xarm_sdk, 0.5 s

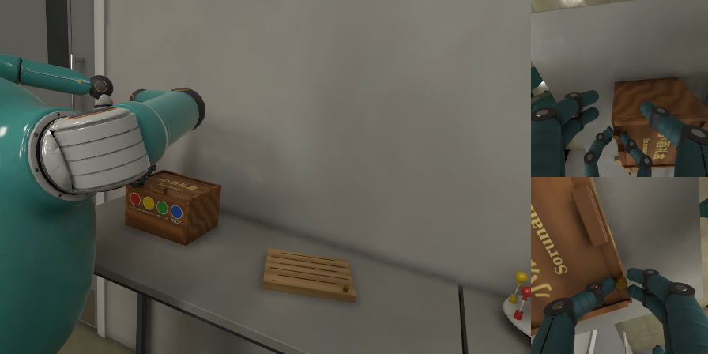R 487 115 151, -5 2 -100, -97 25 6, 13, tips 0 -14 144, 12 17 147, -12 17 146. L 501 222 175, -3 -27 -96, 99 -14 0, 50, tips 0 34 145, 12 -33 147, -12 -33 147. Base. Camera -352 -644 541, 88 37 -29, 42 -90 12
right.set_servo_cartesian([487.0, 115.4, 151.2, 176.8, 0.1, -104.4])
right.set_gripper_position(89)
right.move_thumb(0.0, -13.7, 144.1)
right.move_index(11.5, 16.6, 146.6)
right.move_middle(-11.5, 16.5, 146.4)
left.set_servo_cartesian([501.0, 222.0, 175.3, 179.7, 15.9, 81.9])
left.set_gripper_position(336)
left.move_thumb(0.0, 34.1, 145.2)
left.move_index(11.5, -32.9, 146.9)
left.move_middle(-11.5, -32.8, 146.5)
base.move(0.0, 0.0, 0.0)

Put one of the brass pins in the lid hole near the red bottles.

right.set_servo_cartesian([488.4, 90.1, 176.7, 176.8, 0.0, -106.2])
right.set_gripper_position(139)
right.move_thumb(0.0, -20.4, 146.0)
right.move_index(11.5, 15.7, 146.5)
right.move_middle(-11.5, 16.3, 146.3)
left.set_servo_cartesian([501.3, 221.9, 175.1, 179.8, 15.9, 81.9])
left.set_gripper_position(335)
left.move_thumb(0.0, 34.2, 145.2)
left.move_index(11.5, -32.7, 146.1)
left.move_middle(-11.5, -32.9, 146.5)
base.move(0.3, -0.1, 0.0)
